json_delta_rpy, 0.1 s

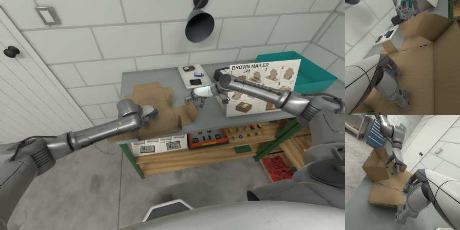R 625 -253 859, 11 26 -96, 33 90 29, 26, tips 15 23 121, 16 82 123, 7 47 80, -11 43 72. L 623 -7 786, 1 -1 -100, -66 75 -1, 28, tips 15 -20 122, 16 -82 123, 7 -47 80, -11 -43 72. Base. Head -13 51. Camera 125 -19 1444, 61 -14 -78, -23 -97 0

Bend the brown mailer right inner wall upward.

{"right": {"position": {"x": -1.6, "y": 9.3, "z": 1.8}, "rotation": {"roll": 0.1, "pitch": 0.1, "yaw": 1.9}, "grip": 0.20}, "left": {"grip": 0.32}}
